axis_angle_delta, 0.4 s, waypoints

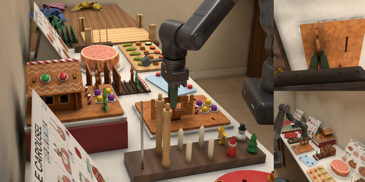R 482 233 85, 0 0 -100, 28 -96 0, 6. Base. Camera 562 1266 580, 3 -91 -40, -100 -3 0

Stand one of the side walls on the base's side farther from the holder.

position: 0.0 0.0 -0.6; gripper: 0.7
base: 0.0 0.0 0.0
